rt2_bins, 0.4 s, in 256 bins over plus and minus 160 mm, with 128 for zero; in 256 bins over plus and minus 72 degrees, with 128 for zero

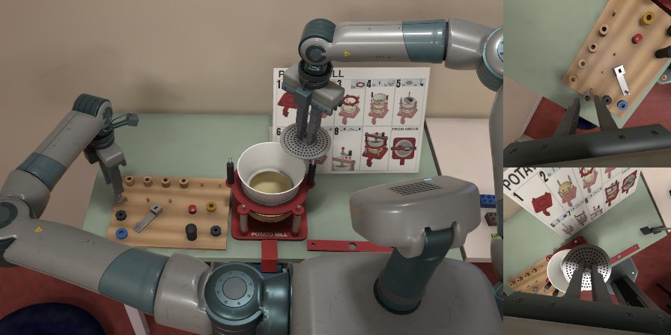R 528 103 279, 0 0 -100, -63 -78 0, 18. L 525 585 78, 0 0 -100, -76 -65 0, 34. Base. Camera -299 214 1131, 65 1 -76, 3 -100 1

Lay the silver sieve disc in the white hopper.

0 122 168 74 128 128 128 236 128 128 128 128 128 128 186 128 128 128
